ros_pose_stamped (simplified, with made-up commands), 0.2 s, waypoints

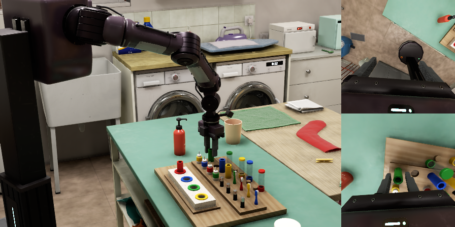R 547 -266 73, 0 0 -100, -19 -98 0, 36. L 369 300 534, 0 0 -100, 0 -100 0, 110. Base. Camera -718 -1385 809, 65 69 -32, 72 -69 -3
right_pose: {position: {x: 0.5470, y: -0.2660, z: 0.0730}, orientation: {x: -0.995, y: 0.095, z: 0.001, w: 0.000}}
right_gripper: {position: 0.0358}
left_pose: {position: {x: 0.3688, y: 0.2998, z: 0.5342}, orientation: {x: 1.000, y: -0.001, z: -0.001, w: 0.000}}
left_gripper: {position: 0.1100}
base: {forward: 0.0000, left: 0.0000, turn_left: 0.000}

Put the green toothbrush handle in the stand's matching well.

right_pose: {position: {x: 0.5469, y: -0.2660, z: 0.0732}, orientation: {x: -0.995, y: 0.095, z: 0.002, w: 0.000}}
left_pose: {position: {x: 0.3689, y: 0.2998, z: 0.5341}, orientation: {x: 1.000, y: -0.001, z: 0.000, w: 0.000}}
base: {forward: 0.0000, left: -0.0002, turn_left: 0.000}
